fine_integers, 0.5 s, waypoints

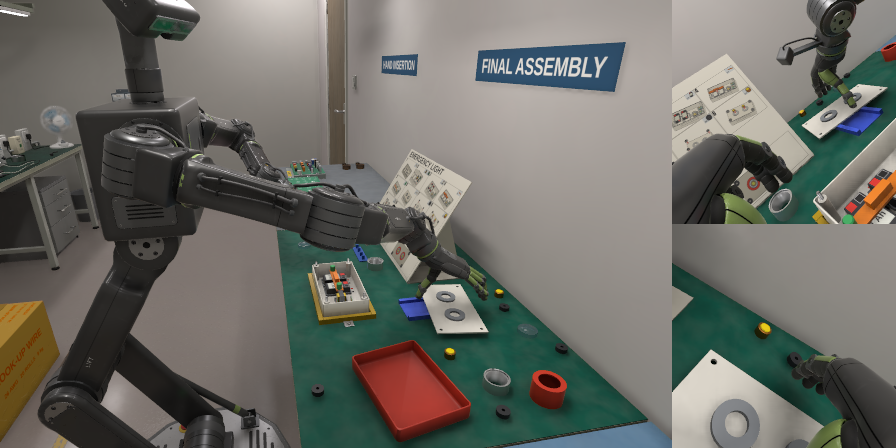R 651 -120 44, 5 2 -100, 98 -17 5, 96, tips 15 -24 116, 21 119 117, 4 119 118, -12 120 114, -28 116 93. L 391 134 119, 30 -27 -92, -87 33 -38, 61, tips 15 -9 125, 23 -85 126, 6 -84 125, -10 -40 66, -22 -39 60. Base. Camera 234 -902 564, 17 91 -37, 98 -19 -1
65087,-12050,4444,23929,20066,875,9600,1500,-2419,11607,2094,11866,11651,404,11882,11769,-1248,11973,11407,-2819,11623,9315,39060,13435,11911,-16571,24740,-6016,6052,1524,-897,12456,2344,-8457,12554,593,-8441,12503,-996,-4011,6603,-2157,-3908,5980,0,0,0

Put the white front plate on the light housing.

65408,-11901,1296,23968,20094,990,9600,1504,-2440,11597,2088,11848,11615,405,11888,11802,-1258,12005,11370,-2777,11616,9326,39067,13437,11899,-16597,24730,-6003,6077,1537,-874,12456,2340,-8494,12474,590,-8448,12499,-998,-4014,6610,-2133,-3887,5970,-19,0,0
